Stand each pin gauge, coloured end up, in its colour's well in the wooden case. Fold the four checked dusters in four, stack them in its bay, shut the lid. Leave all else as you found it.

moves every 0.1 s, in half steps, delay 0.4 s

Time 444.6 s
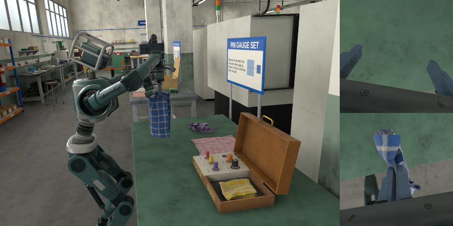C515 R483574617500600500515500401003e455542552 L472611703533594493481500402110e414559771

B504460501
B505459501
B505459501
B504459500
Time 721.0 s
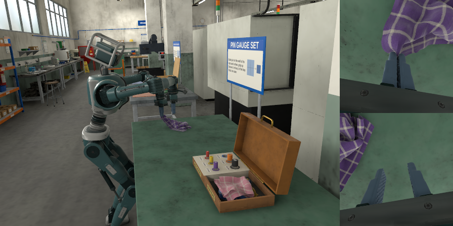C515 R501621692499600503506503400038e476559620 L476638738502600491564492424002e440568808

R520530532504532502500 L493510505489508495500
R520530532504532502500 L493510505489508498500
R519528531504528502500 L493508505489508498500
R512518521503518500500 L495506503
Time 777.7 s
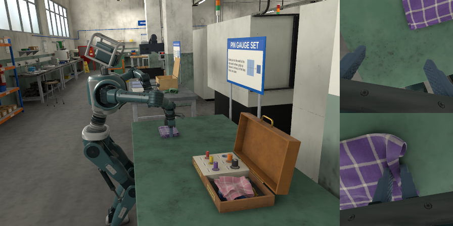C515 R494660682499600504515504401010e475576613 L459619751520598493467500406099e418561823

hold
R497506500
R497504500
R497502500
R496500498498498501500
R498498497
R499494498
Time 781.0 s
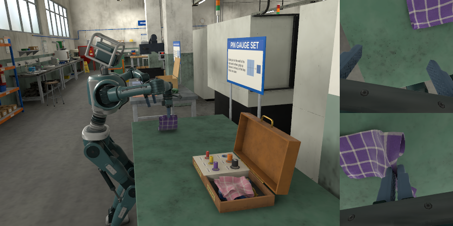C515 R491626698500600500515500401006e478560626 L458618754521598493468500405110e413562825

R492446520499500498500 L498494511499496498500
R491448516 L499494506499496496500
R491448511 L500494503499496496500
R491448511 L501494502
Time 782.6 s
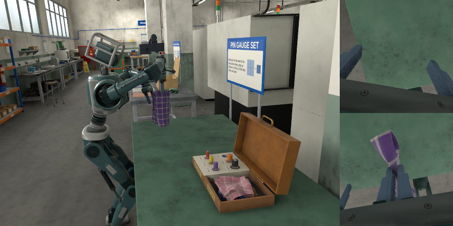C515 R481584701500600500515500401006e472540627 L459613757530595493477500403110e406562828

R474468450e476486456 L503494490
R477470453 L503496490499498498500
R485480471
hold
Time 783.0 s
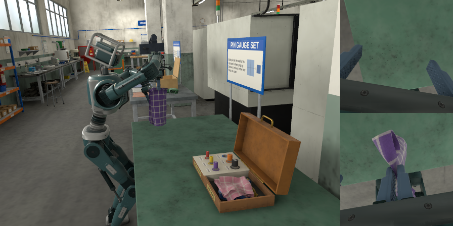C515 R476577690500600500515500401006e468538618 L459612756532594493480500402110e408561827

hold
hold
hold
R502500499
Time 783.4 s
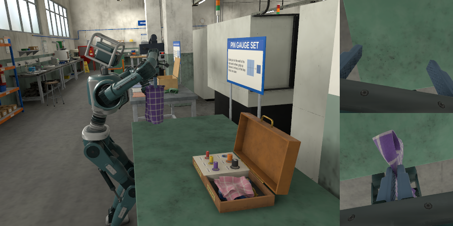C515 R472573684500600500515500401006e465537612 L459611754533594493480500402110e409561826

hold
hold
hold
hold
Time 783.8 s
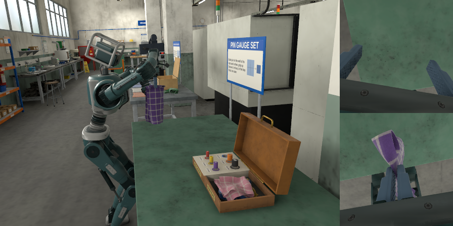C515 R473573684500600500515500401006e465537612 L459611754533594493480500402110e409561826

B500498500
B500495500
B500493500
B500491500
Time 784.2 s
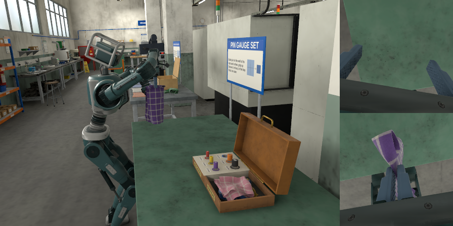C515 R473573684500600500515500401006e465537612 L459611754533594493480500402110e409561826

B500489500
B500487500
B500485500
B499483500
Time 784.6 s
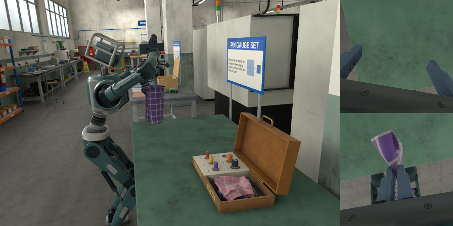C515 R473573681500600500515500401006e466537610 L460611752533594493480500402110e410561824

B499480500
B500478500
B500477500
B500476500
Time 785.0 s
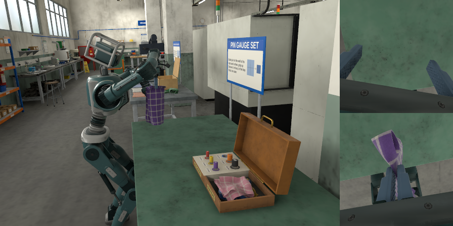C515 R474573674500600500515500401006e466537603 L461611745533594493480500402110e411561818

B499474500
B500471500
B500469500
B500468500
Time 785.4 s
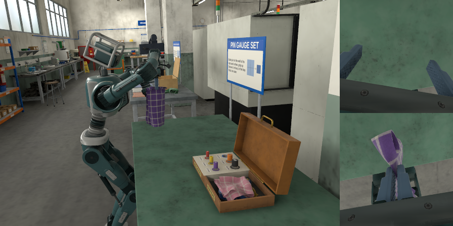C515 R475573666500600500515500401006e468537594 L462611736533594493480500402110e412561808

B499467500
B499466500
B499465500
B500464500
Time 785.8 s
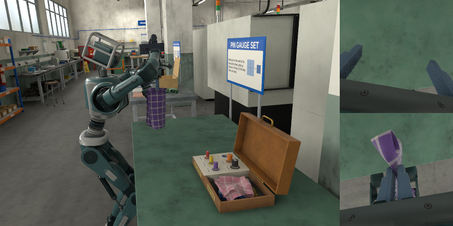C515 R477573653500600500515500401006e470537581 L464611723533594493480500402110e414561795

B500462500
B500461500
B499461500
B499460500
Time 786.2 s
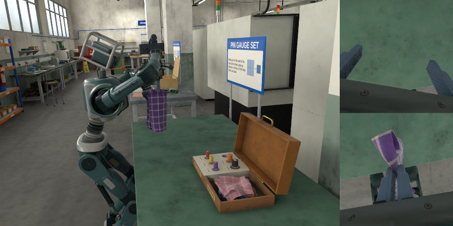C515 R480573636500600500515500401006e472537566 L466611707533594493480500402110e416561781

B499460500
B500459500
B500459500
B499458500
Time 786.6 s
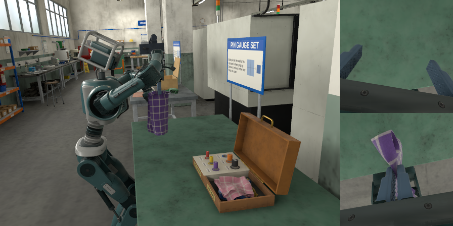C515 R482573622500600500515500401006e474537550 L468611692533594493480500402110e418561764

B499458500
B499458500
B500459500
B500459500
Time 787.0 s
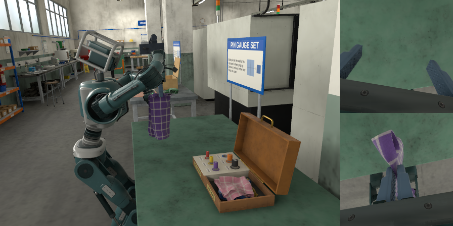C515 R484573604500600500515500401006e477537533 L471611675533594493480500402110e421561747

B499459500
B499459500
B499460500
B500461500
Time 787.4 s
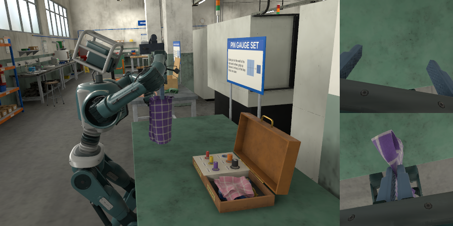C515 R487573587500600500515500401006e479537515 L473611657533594493480500402110e423561729

B500462500
B500463500
B499464500
B499465500
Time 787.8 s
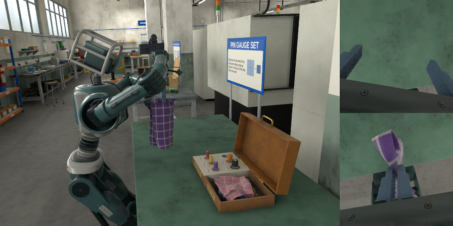C515 R489573568500600500515500401006e482537498 L476611639533594493480500402110e426561713

B499467500
B500468500
B500469500
B500470500
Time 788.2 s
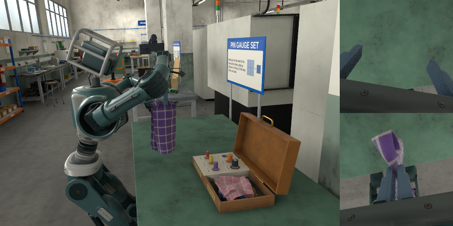C515 R491573553500600500515500401006e484537483 L478611623533594493480500402110e428561697

B499472500
B499474500
B500476500
B500478500
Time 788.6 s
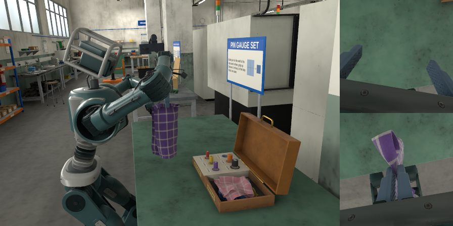C515 R493573542500600500515500401006e486537470 L480611612533594493480500402110e430561684

B500480500
B500482500
B500484500
B500486500
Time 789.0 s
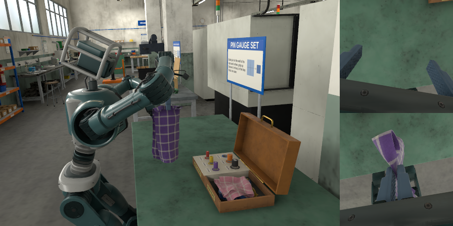C515 R495573531500600500515500401006e487537460 L481611602533594493480500402110e431561674

B500488500
B500490500
B499492500
B499494500
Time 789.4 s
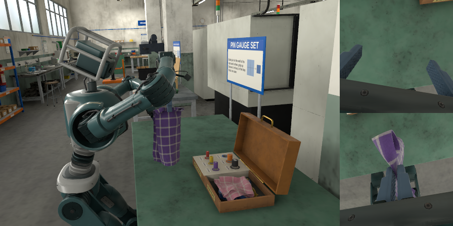C515 R496573524500600500515500401006e488537453 L482611595533594493480500402110e432561667

B500496500
hold
hold
hold
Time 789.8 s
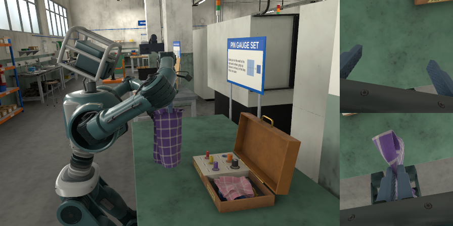C515 R496573521500600500515500401006e489537449 L483611591533594493480500402110e433561663

hold
hold
hold
R521500495 L504502478498504497500
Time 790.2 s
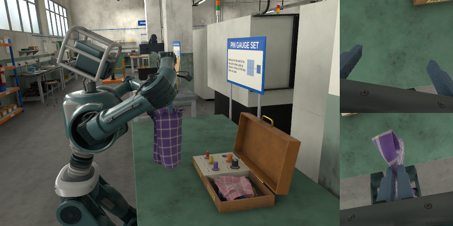C515 R496573521500600500515500401006e489537449 L483611591533594493480500402110e433561663

R543502492 L510502454497506492500
R555502488 L513502442499508491500
R555502488 L514502444499508491500
R554500489 L513504445496510491500
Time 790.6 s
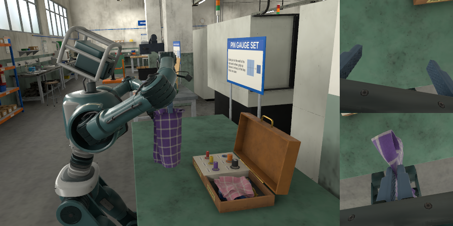C515 R498573520500600500515500401006e489537449 L483611589534594492479499402110e434561662

R553502492e498496501 L513504445496510491500
R553502492e492484503 L512504443496508491500
R554500489e496490505 L509502443496508491500
R554500489 L507502444496508491500
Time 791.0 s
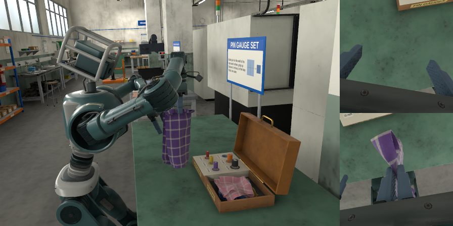C515 R509573517500600500515500401006e491540449 L485612577539591488473499404110e446559657

R554502489 L508502445496508491500e544492462
R552502491 L510504444496510491500e543492460
R552502491 L510504444496510491500
R552502491 L510504444496508491500
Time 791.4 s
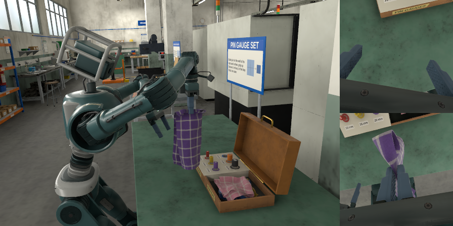C515 R520574515500600500515500401006e490538450 L487613565544588483468498405110e457558649

R554502489 L510502444498508490500
R554502489 L510502444498508490500
R554500489 L510502444496510491500
R553500492 L510502444496510491500
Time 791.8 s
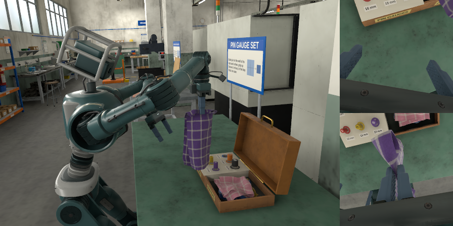C515 R531574513500600500515500401006e492540453 L489614554548585478462498408110e466557640

R555502491 L510502444496508491500
R554504489 L510504444496508491500
R554502489502500499500 L510504444496508491500
R553500492 L510502444496508491500
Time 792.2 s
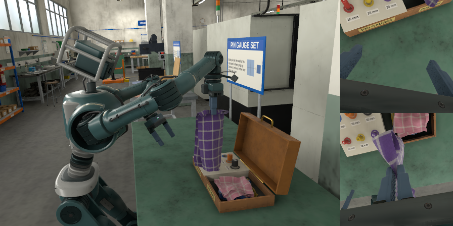C515 R543574511500600500515500401006e495541458 L491614542553581473455499411110e473558630

R550502492 L508502448496508491500
R531502495 L504500468498506494500
R510500498
hold
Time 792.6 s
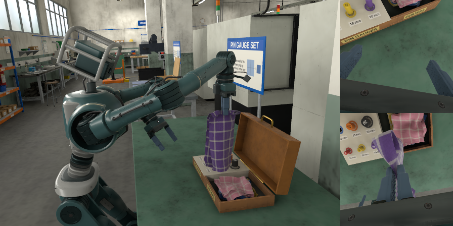C515 R554575508499600500515500401006e497543466 L493615530556576468451499413110e479559620

L500500500
hold
hold
hold
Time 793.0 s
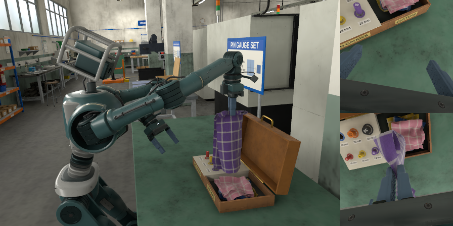C515 R558575507500600500515500401006e498543470 L493615526557574466448500414110e481560616

hold
hold
hold
hold
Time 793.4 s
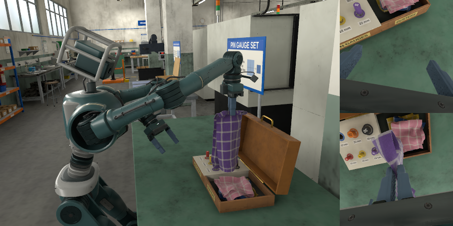C515 R558575507500600500515500401006e498543469 L493615526557574465448500414110e481560616

hold
hold
hold
hold
